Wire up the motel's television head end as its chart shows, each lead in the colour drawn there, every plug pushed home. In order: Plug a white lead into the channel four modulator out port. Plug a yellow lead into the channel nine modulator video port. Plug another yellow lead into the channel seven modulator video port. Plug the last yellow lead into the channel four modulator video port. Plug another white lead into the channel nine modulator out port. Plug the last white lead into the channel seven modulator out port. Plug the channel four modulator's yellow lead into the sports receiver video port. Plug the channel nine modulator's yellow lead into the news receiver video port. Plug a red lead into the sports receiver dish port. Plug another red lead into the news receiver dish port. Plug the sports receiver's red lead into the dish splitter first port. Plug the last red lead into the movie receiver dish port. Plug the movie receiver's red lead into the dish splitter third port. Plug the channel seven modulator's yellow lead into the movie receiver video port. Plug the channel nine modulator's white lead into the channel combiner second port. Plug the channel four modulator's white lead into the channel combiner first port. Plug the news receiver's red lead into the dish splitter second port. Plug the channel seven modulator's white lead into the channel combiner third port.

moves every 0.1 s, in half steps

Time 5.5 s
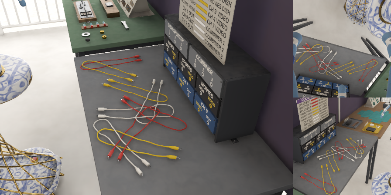C538 R384578467501600500493500600142t500418647i571541647m429541647e322540512

hold
B503497503
B510488511
B519477520
B527468529
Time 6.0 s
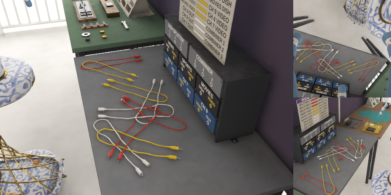C538 R392578463501600500489500599142t500418647i571541647m429541647e326540507

B533462536
B537458540
B538457540
B536459538
B531464533
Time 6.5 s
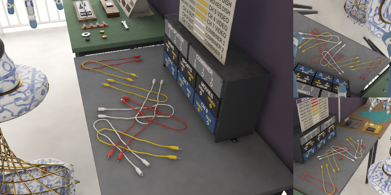C538 R420578456500600500474500597142t500418647i571541647m429541647e348540490

B524472526
B515482516
hold
hold
hold
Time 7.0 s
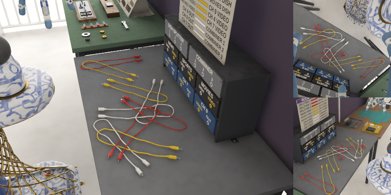C538 R427578455501600500471500596142t500418647i571541647m429541647e357540484

hold
hold
hold
hold
hold
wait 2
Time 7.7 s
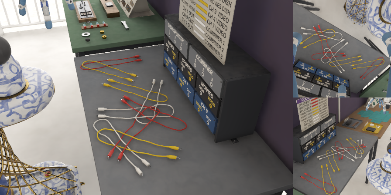C538 R427578454501600500471500596142t500418647i571541647m429541647e357540484

hold
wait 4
R511510509500502500500t500504500i497498500m503498500
R519520520500506503500t500509500i492495500m508495500
R528528531501508504500t500512500i490494500m510494500
R536536537501510504500t500510500i491495500m509495500
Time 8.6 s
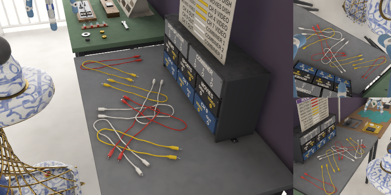C538 R431582458499600500474499597130t500427647i563536647m437536647e359540484

R542542541501514504500t500508500i491495500m509495500
R544544544501516504500t500506500i491495500m509495500
R546546545502518506500t500505500i491495500m509495500
R547546547504520505500t500506500i491495500m509495500
R547546547505522506500t500507500i491495500m509495500
